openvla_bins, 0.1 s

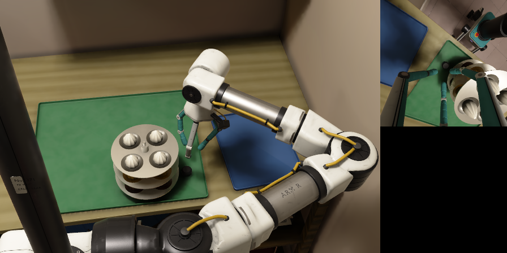R 4 59 1327, -14 66 74, -96 8 -26, 37, tips 0 -25 199, 22 12 200, -21 12 200. Base. Camera 1164, 1 -65 -76

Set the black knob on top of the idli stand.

127 134 134 127 129 131 54 128 128 128 128 128 128 128 128 128 128 128 128
